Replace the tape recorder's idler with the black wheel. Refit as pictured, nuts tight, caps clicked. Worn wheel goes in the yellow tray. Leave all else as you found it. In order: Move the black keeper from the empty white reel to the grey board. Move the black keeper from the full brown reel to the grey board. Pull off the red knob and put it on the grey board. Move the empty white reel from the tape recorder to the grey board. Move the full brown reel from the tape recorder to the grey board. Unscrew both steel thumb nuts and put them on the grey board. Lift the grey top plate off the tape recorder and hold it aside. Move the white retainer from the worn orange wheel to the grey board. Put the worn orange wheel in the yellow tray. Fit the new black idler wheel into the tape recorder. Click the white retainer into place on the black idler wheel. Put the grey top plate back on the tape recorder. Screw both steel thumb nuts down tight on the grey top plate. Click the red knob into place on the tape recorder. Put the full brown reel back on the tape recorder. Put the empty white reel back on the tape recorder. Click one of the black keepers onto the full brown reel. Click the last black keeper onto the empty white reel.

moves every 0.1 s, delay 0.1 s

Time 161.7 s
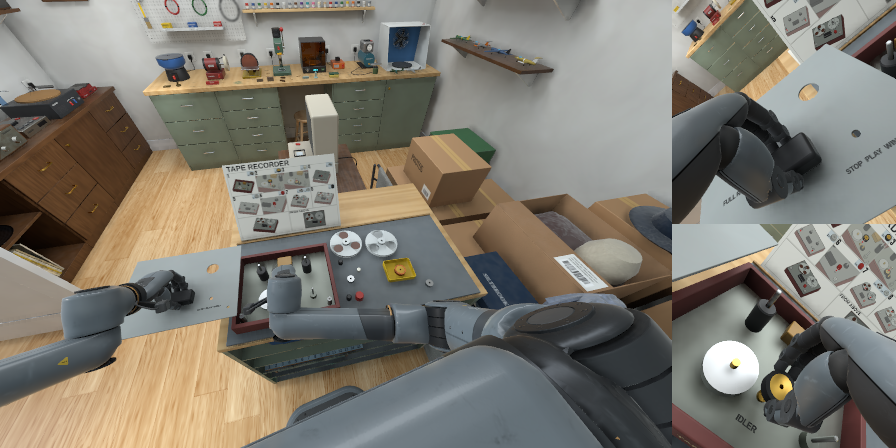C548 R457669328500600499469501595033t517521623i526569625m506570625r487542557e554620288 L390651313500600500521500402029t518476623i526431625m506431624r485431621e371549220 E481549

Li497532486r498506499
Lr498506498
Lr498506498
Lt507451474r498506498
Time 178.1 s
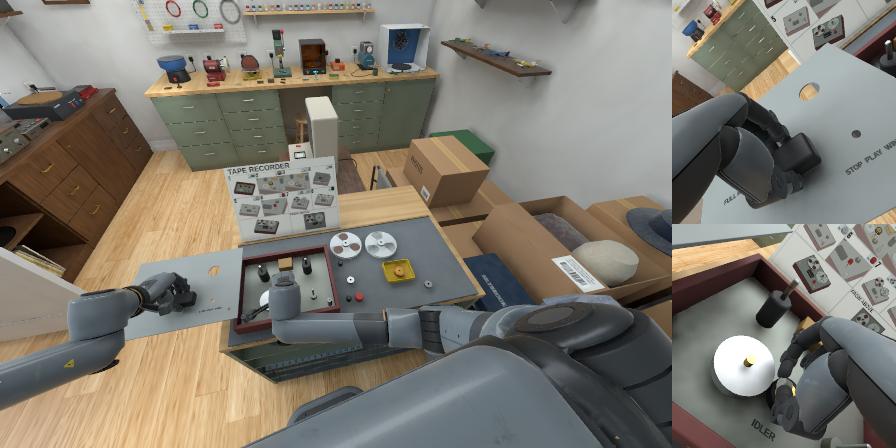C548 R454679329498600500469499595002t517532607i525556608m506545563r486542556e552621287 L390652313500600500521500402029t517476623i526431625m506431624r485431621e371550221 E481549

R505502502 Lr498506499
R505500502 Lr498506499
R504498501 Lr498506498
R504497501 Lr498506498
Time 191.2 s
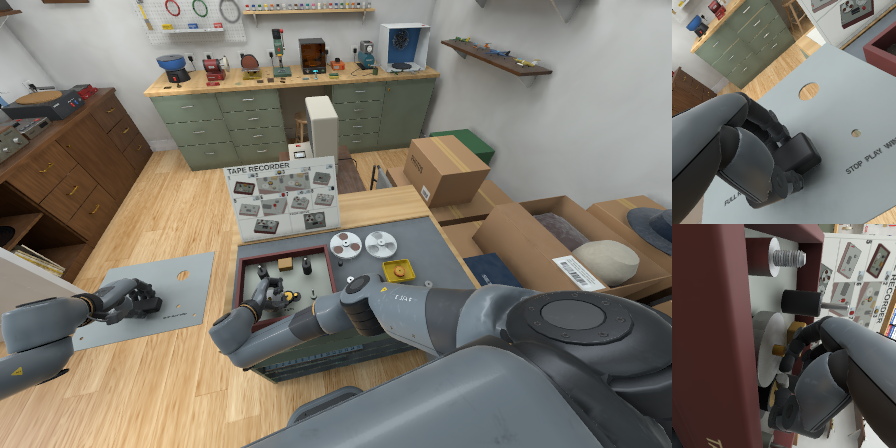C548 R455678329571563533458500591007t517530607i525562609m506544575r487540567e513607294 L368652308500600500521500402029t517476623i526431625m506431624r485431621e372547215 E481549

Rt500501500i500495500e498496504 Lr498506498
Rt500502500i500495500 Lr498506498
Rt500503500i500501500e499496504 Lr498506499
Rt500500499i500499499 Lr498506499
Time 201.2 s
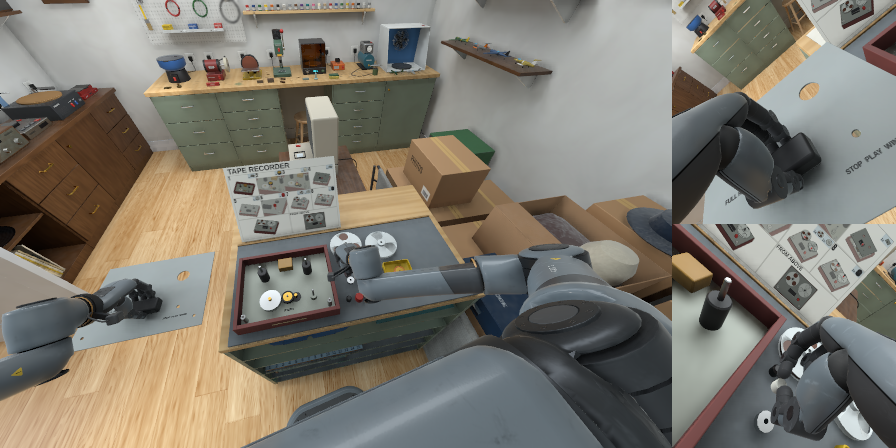C548 R498667347499600500469500595001t517532608i525556609m506544565r487541558e591593303 L368652308500600500521500402029t517476623i526431625m506431624r485431621e372547215 E481549

R457489480m500501498r500501499e470519509 Lr498506499
R456492479e466520508 Lr498506499
R455495479e463520507 Lr498506499
R455498480e460519505 Lr498506498
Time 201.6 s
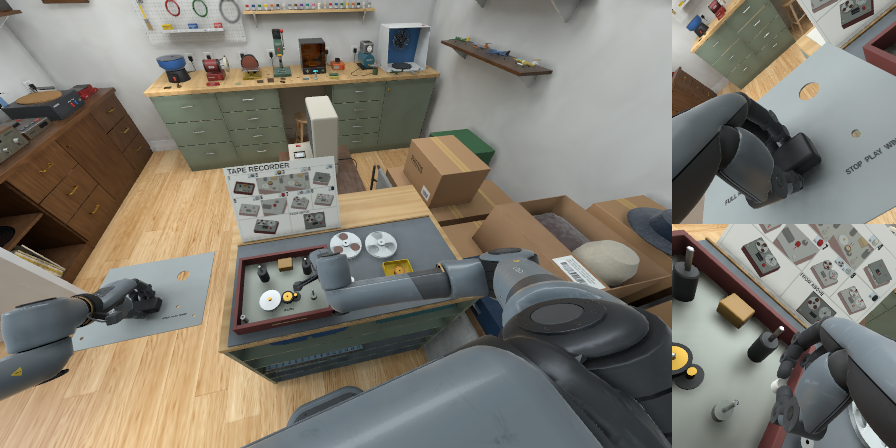C548 R478664338499600499469500595002t517532608i525556609m506545563r487542557e576601306 L368652308500600500521500402029t517476623i526431625m506431624r485431621e372547215 E481549

R457503480e459517502 Lr498506498
R459510481e460516499 Lr498506498
R466515484 Lr498506499
R479518490501499500500 Lr498505499
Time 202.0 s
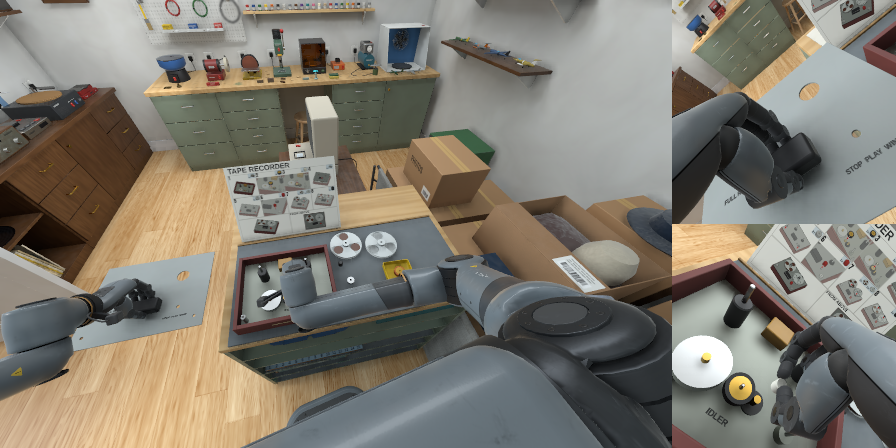C548 R460668330499600499469500595002t517532608i525556609m506545563r487542557e559608306 L368652308500600500521500402029t517476623i526431625m506431624r485431621e372547215 E481549

R491517495 Lr498506499
R498509498 Lr498506499
Lr498506499
Lr498506498
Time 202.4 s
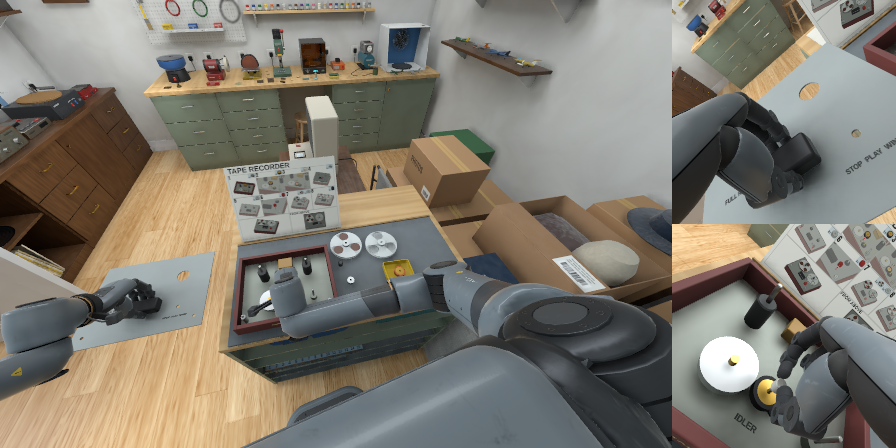C548 R458673328499600500469500595002t517532608i525556609m506545563r487542557e556610304 L368652308500600500521500402029t517476623i526431625m506431624r485431621e372547215 E481549

Lr498507498
R501501500 Lr498507498
R501505500 Lr498506499
R501508500 Lr498506499
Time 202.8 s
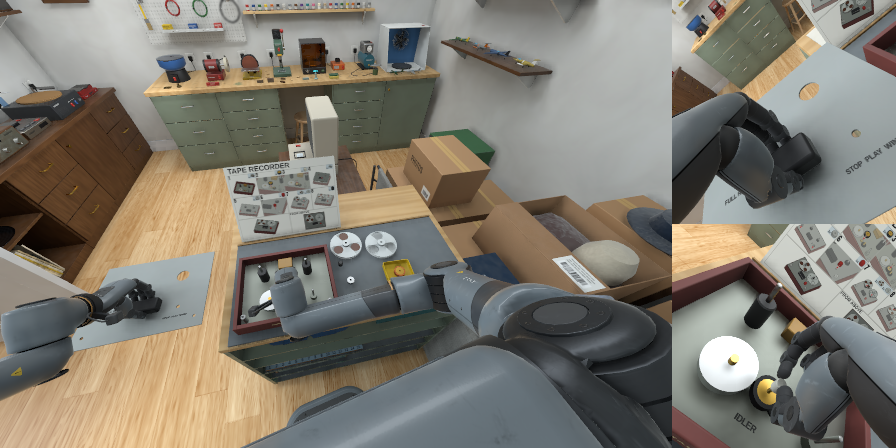C548 R458674329499600500469500595002t517532608i525556609m506545563r487542557e556610304 L368652308500600500521500402029t517476623i526431625m506431624r485431621e372547215 E481549

R501509500 Lr498506499
R501507500 Lr498506498
R501503499 Lr498507498
Lr498507498
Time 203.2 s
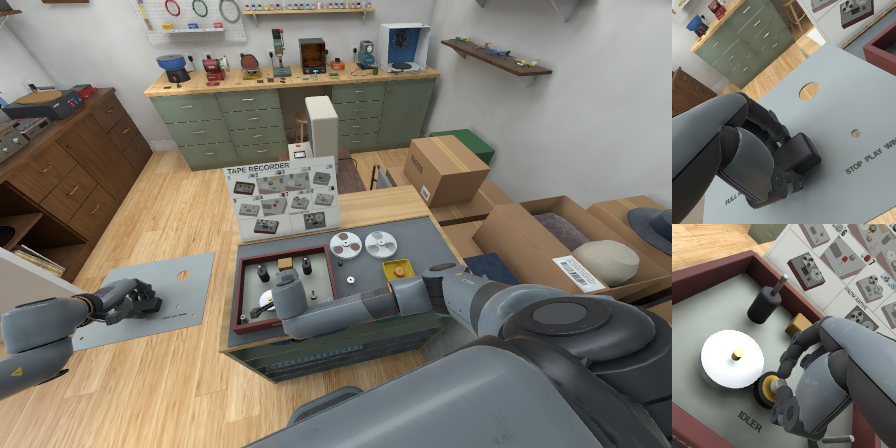C548 R458677329499600500469500595002t517532608i525556609m506545563r487542557e556611303 L368652308500600500521500402029t517476623i526431625m506431624r485431621e372547215 E481549

Lr498506499
Lr498506499
R501501500t503510496i499491494r500501499 Lr498506499
R501503500i499490494 Lr498507498
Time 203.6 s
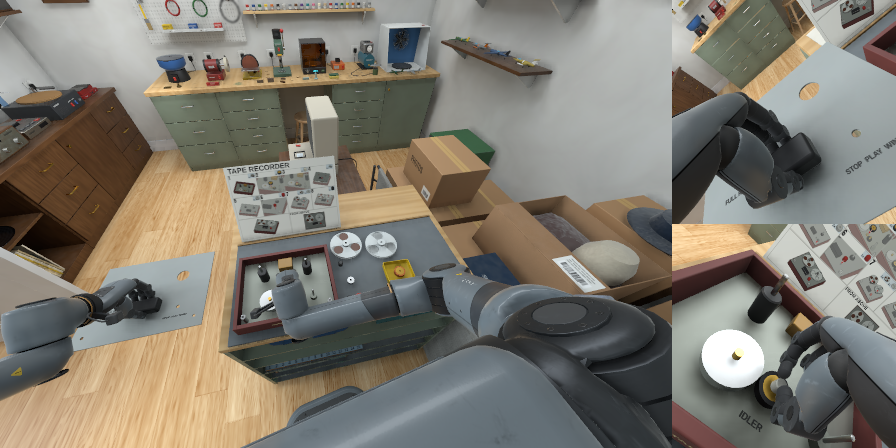C548 R458677329499600500469500595002t517532608i525556609m506545563r486542557e556611303 L368652308500600500521500402029t517476623i526431625m506431624r485431621e372547215 E481549

R501505499 Lr498507498
R501507499 Lr498507498
R501509500 Lr498506498
R501510500 Lr498506498
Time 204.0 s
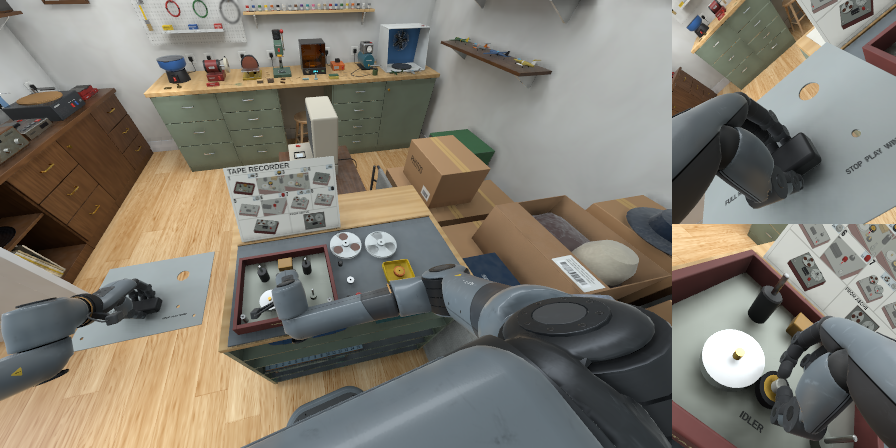C548 R457677329499600500469499595002t517532607i525555609m506545563r486543556e555611303 L368652308500600500521500402029t517476623i526431625m506431624r485431621e371547215 E481549

R502510499t501511496i499491495 Lr498506499
R502510499 Lr498506499
R502508499 Lr498506499
R502505499 Lr498507498
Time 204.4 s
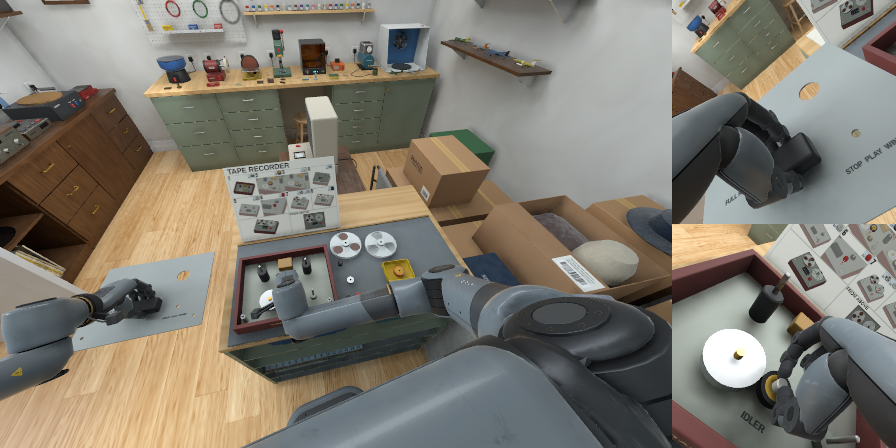C548 R457678329498600500469499595002t517532607i525555608m506545563r486543556e555611303 L368652308500600500521500402029t517476623i526431625m506431624r485431621e371547216 E481549

R502503499e500498502 L500498501r498507498
R502501499 Lr498507498
R502500500 Lr498506499
Lr498506499
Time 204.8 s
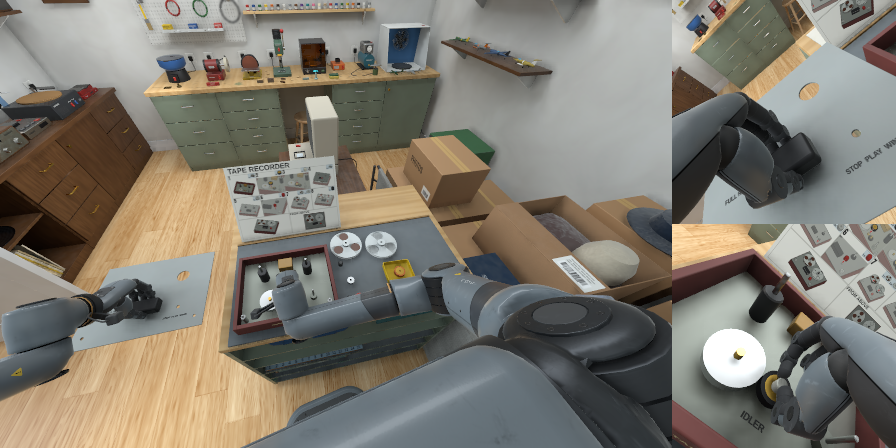C548 R458677329499600500469500595002t517532608i525556609m506545563r486543556e555611304 L368652308500600500521500402029t517476623i526431625m506431624r485431621e372547215 E481549

R502500500 Lr498506499
Lr498507498
Lr498507498
Rt501506498i499494497 Lr498507498
R501500500500501500500t500501500i500499500 Lr498506498
R501499500t500499500i500501500 Lr498506498
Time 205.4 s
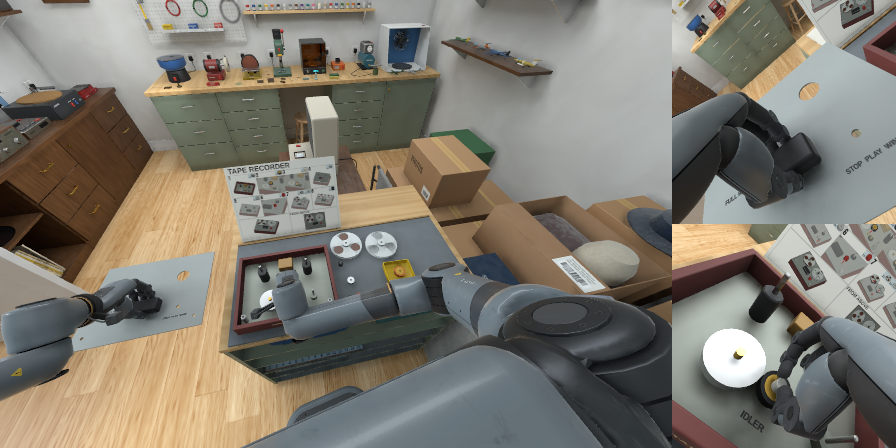C548 R458677329499600500469500595002t517532608i525556609m506545563r486543556e555611304 L368652308500600500521500402029t517476623i526431625m506431624r485431621e372547215 E481549

Rt500498500i500502500 Lr498506498
R502496500t500497500i500503500 Lr498506499
R503486499t500496500i500505500m500500501r500499501 Lr498506499
R509477500t500492500i501510500m500499505r500499505 Lr498506499
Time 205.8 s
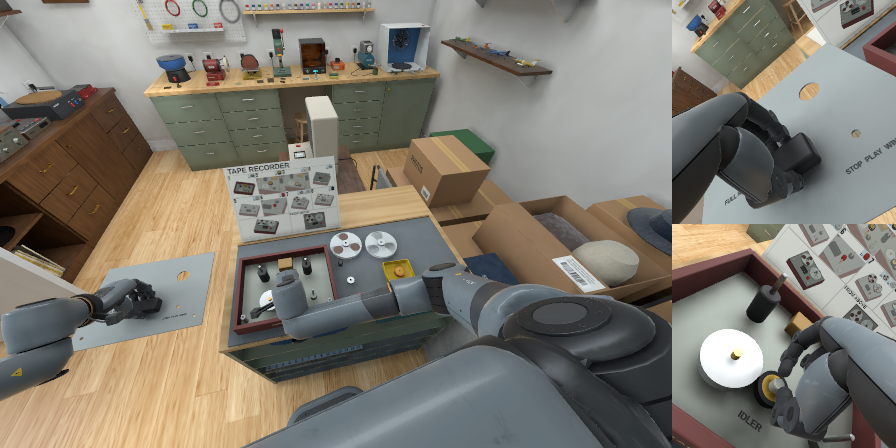C548 R458675329499600500470500595006t517530608i525559609m506545563r486543556e556611304 L368652308500600500521500402029t517476623i526431625m506431624r485431621e372547215 E481549

R522473502t500490500i501513500m500498507r500497506 Lr498506498
R534473503t501493500m500498507r500498507e536486505 L504497500r498506498
R543479504m500500506r500499505e542482503 L514497502r498506498
R548486505m500501505r500500504 L524498505r498506499
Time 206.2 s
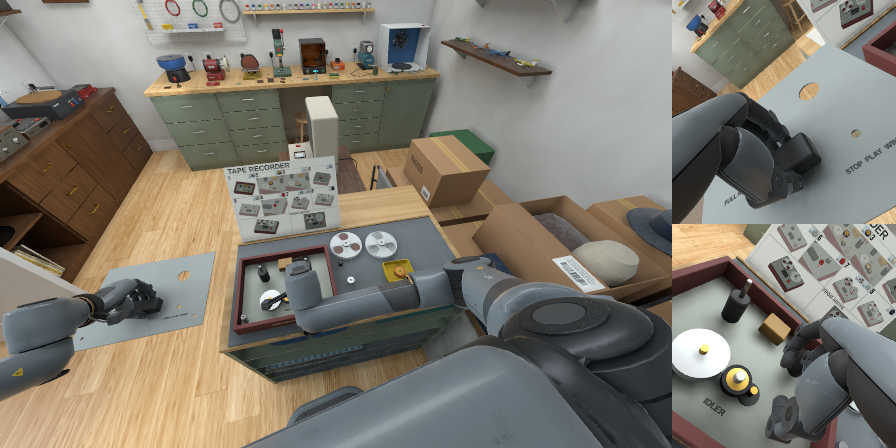C548 R472664330499600500469499595020t517521608i526571609m506543571r487540564e571605306 L371652308500600500521500402029t517476623i526431625m506431624r485431621e372547215 E481549

R551491505r500500503 L533498507r498505499
R551495504m500500502 L538499507501500501500r498506499
R550497505e543471489 L542499508r498506499
R551499505e540468488 L542499508502501500500r498506499
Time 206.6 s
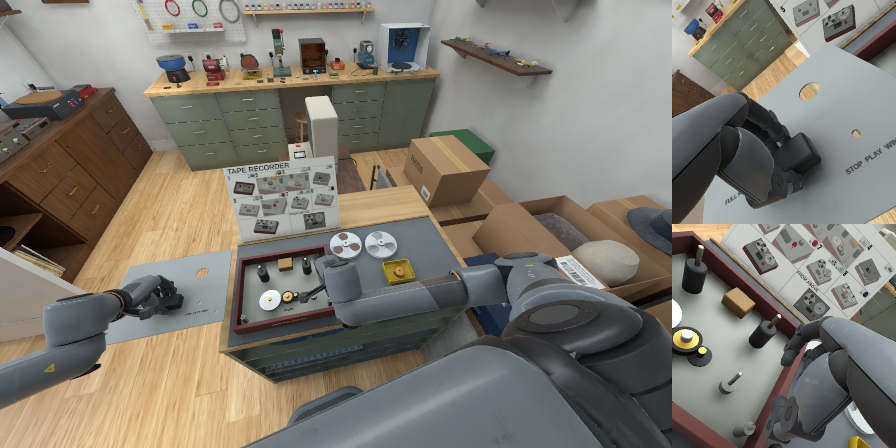C548 R494661333499600500469499595021t517521608i526572609m506544575r487540567e591595301 L386652312499600500521500402029t517476623i526431625m506431624r485431621e371551219 E481549

R551501505e538466485 L543499508r498506498
R550503505e534465484 L543499508r498507498
R550503505 L542499509r498507498
R551504505 L542500508r498506499
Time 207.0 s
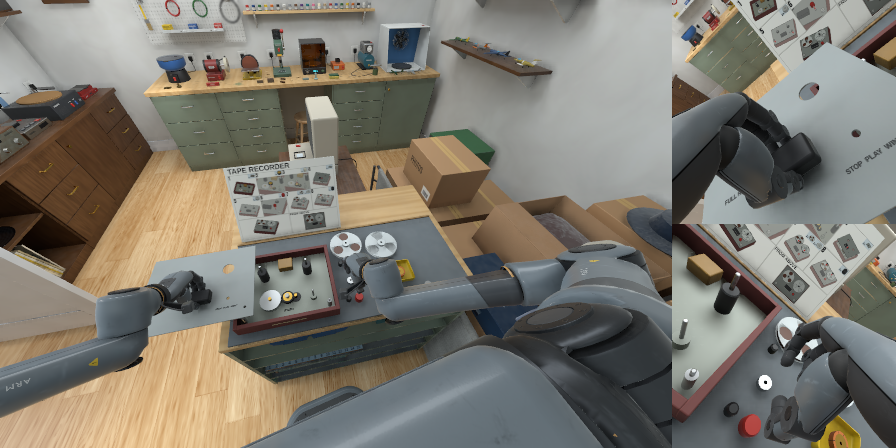C548 R516662336499600500469499595021t518521608i526572609m506544575r487540567e606579294 L405653316499600501520501402029t517476623i526431625m506431624r485431621e371556226 E481549

R551505505 L543499507502500501500r498506499e504516522
R550506505 L542499508r498506499e506515526
R550506505 L542499508501501500500r498506498
R550507505 L542499508501501500500r498507498
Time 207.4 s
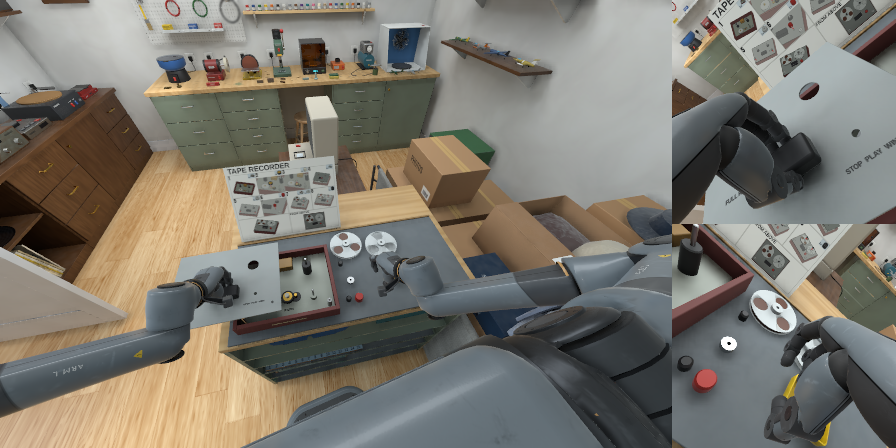C548 R538664338499600500469500595021t518521608i526572609m506544575r487540567e614564288 L423654320499600502520502402029t517476623i526431625m506431624r485431621e373563236 E481549

R550508505 L542499508r498507498
R550509505 L542499508r498506499e514518529
R550509505 L542499508502500500500r498506499e516515530
R549510505 L542499508502501500500r498506499
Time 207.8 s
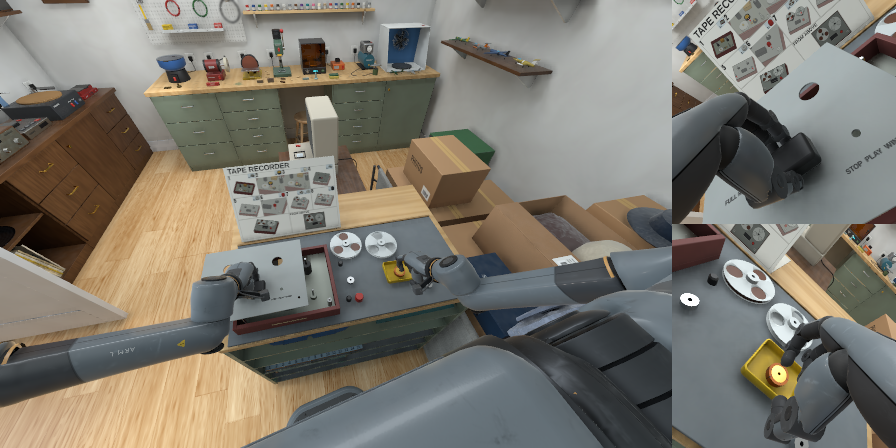C548 R560668341499600500469500595021t518521608i526572609m506544575r487540567e616554283 L441654324499600503520503402029t517476623i526431625m506431624r485431621e379571249 E481549

R547511505 L540499508r498507498
R542512503 L535499506r498507498
R532512502 L528498504r498507498
R521509501 L518498503r498506498
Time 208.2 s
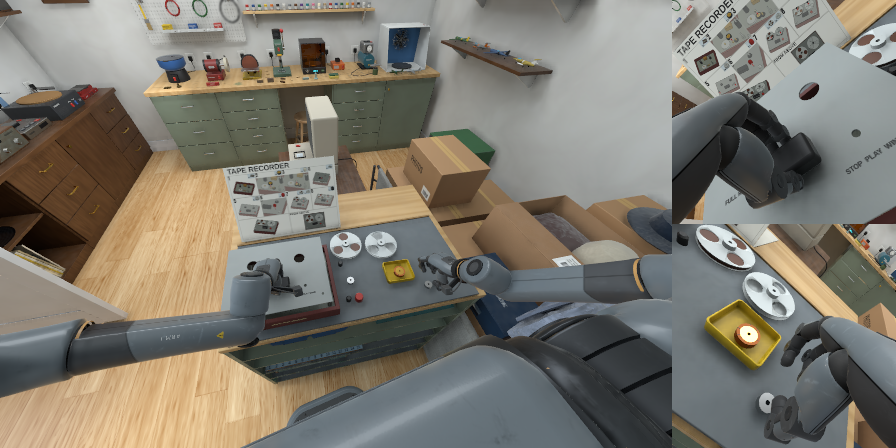C548 R577673343499600500469500595021t518521608i526572609m506544575r487540567e618556277 L457655327499600503519503402029t517476623i526431625m506431624r485431621e386578258 E481549

R509503500 L508498501r498506498
Lr498506499
R499499500 Lr498506499
Lr498506499
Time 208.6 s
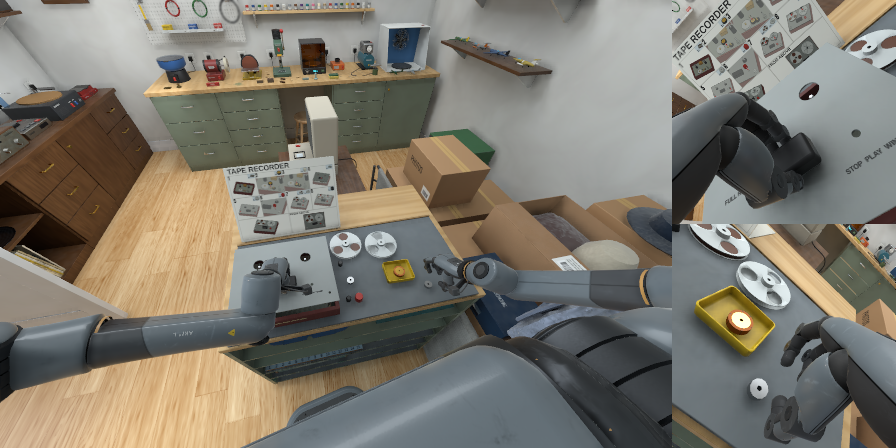C548 R580674344499600500469500595021t518521608i526572609m506544575r487540567e619558274 L459655328499600503519503402029t517476623i526431625m506431624r485431621e388579260 E481549

Lr498507498
Lr498507498
Rt500499502i500503503m500500502 Lr498506498
Rt499492510i501512512m500503517 Lr498506499
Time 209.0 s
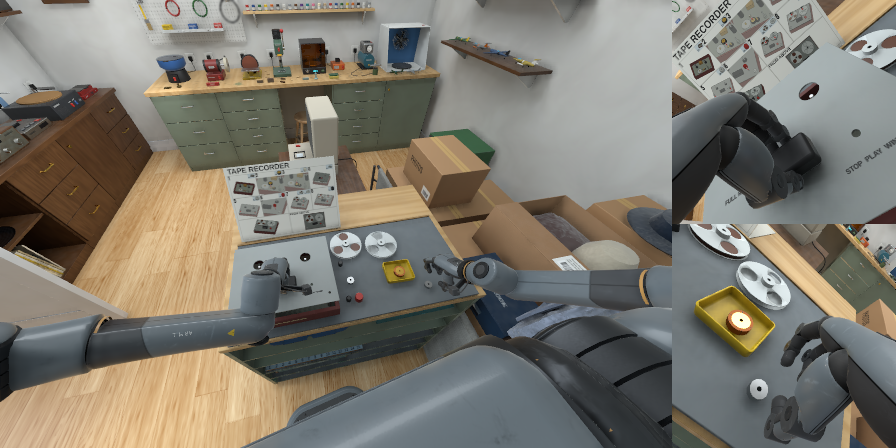C548 R580674344499600500469500595021t517521608i526572610m506544575r487540567e619558274 L459655327499600503519503402029t517476623i526431625m506431624r485431621e388579260 E481549

Rt499479515i502525515m500520538 Lr498506499
Rt500471512i502526511m500552546 Lr498506499
Rt500475505i502521503m500555533 L500497500501500501500r498507498
Rm500541512 Lr498507498
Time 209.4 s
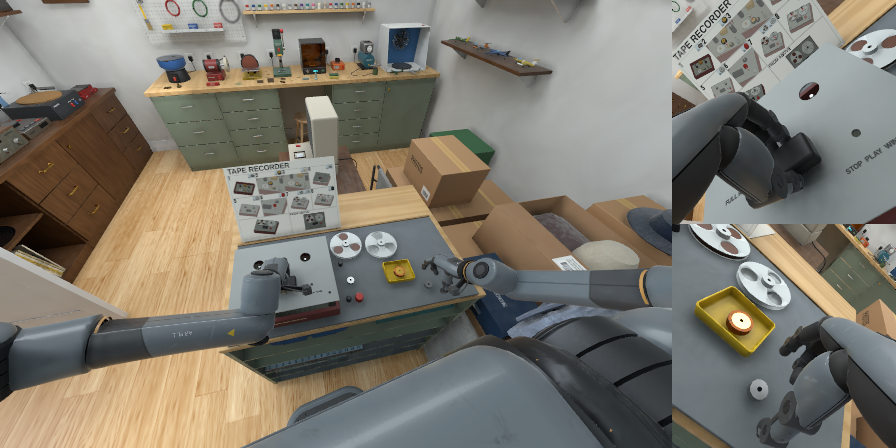C548 R580674344500600500469500595085t517493623i529602625m506586625r487540567e619558274 L459655328499600503519504402029t517476623i526431625m506431624r485431621e388579260 E481549

Rt500494499i500504499m500522500 Lr498507498
Lr498506498
Rt500502500i500499500m500499499 L500499499r498506498
Rt500508502i499492501m500490500 L500504499501500500500r498506499e501500501
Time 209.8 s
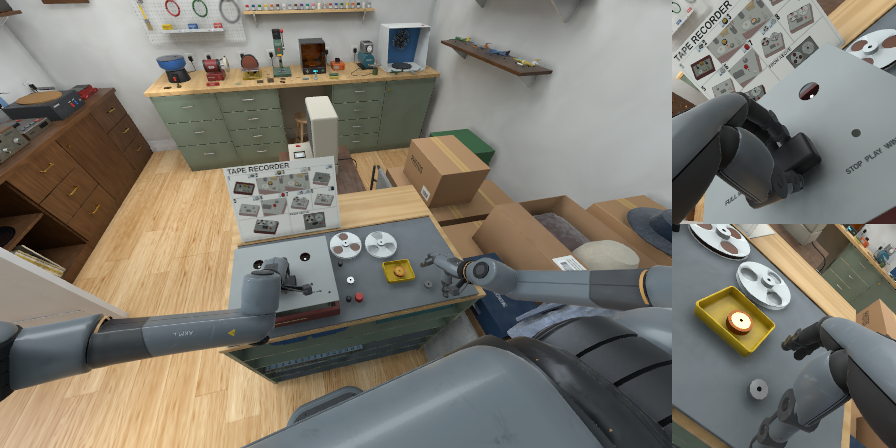C548 R580674344499600500469500595096t517487622i529605624m506606625r487540567e619558274 L459655328499600504519504402029t517476623i526431625m506431624r485431621e388580260 E481549

Rt500513502i499489501m500488500 L500510500r498506499e502503501
Rt500513501i499487500m500488500 L500512500r498506499e503506500
Ri499489500m500488500 L500511499r498507498e502506499
Ri499489500m500488500 L500508499r498507498e502505499
